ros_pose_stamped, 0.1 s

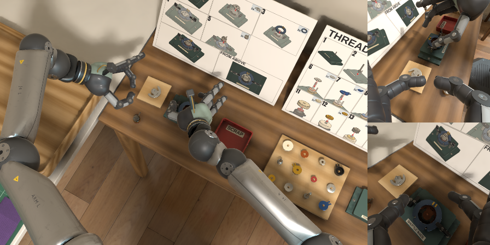R 590 310 78, 62 46 -64, 64 -76 7, 64, tips 0 -42 145, 23 101 131, 0 39 147, -23 101 131. L 548 451 108, 27 -76 -59, -95 -30 -5, 11, tips 0 17 128, 23 -98 133, 0 -12 128, -23 -99 132. Camera 158 120 1271, 29 14 -95, 40 -91 -1
right_pose: {position: {x: 0.5903, y: 0.3098, z: 0.0781}, orientation: {x: -0.845, y: -0.324, z: -0.410, w: 0.113}}
right_gripper: {position: 0.0638}
right_thumb: {thumb_x: 0.0000, thumb_y: -0.0420, thumb_z: 0.1448}
right_index: {index_x: 0.0230, index_y: 0.1008, index_z: 0.1309}
right_middle: {middle_x: 0.0000, middle_y: 0.0395, middle_z: 0.1467}
right_ring: {ring_x: -0.0230, ring_y: 0.1008, ring_z: 0.1309}
left_pose: {position: {x: 0.5483, y: 0.4509, z: 0.1083}, orientation: {x: 0.712, y: -0.535, z: 0.379, w: 0.251}}
left_gripper: {position: 0.0107}
left_thumb: {thumb_x: 0.0000, thumb_y: 0.0168, thumb_z: 0.1277}
left_index: {index_x: 0.0230, index_y: -0.0977, index_z: 0.1335}
left_middle: {middle_x: 0.0000, middle_y: -0.0116, middle_z: 0.1284}
left_ring: {ring_x: -0.0230, ring_y: -0.0993, ring_z: 0.1322}

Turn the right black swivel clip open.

right_pose: {position: {x: 0.5844, y: 0.3035, z: 0.0787}, orientation: {x: -0.847, y: -0.321, z: -0.407, w: 0.119}}
right_gripper: {position: 0.0640}
right_index: {index_x: 0.0230, index_y: 0.1028, index_z: 0.1288}
right_middle: {middle_x: 0.0000, middle_y: 0.0397, middle_z: 0.1466}
right_ring: {ring_x: -0.0230, ring_y: 0.1028, ring_z: 0.1288}
left_pose: {position: {x: 0.5539, y: 0.4517, z: 0.1119}, orientation: {x: 0.702, y: -0.544, z: 0.373, w: 0.269}}
left_gripper: {position: 0.0150}
left_thumb: {thumb_x: 0.0000, thumb_y: 0.0175, thumb_z: 0.1286}
left_index: {index_x: 0.0230, index_y: -0.1028, index_z: 0.1286}
left_middle: {middle_x: 0.0000, middle_y: -0.0152, middle_z: 0.1308}
left_ring: {ring_x: -0.0230, ring_y: -0.1024, ring_z: 0.1295}
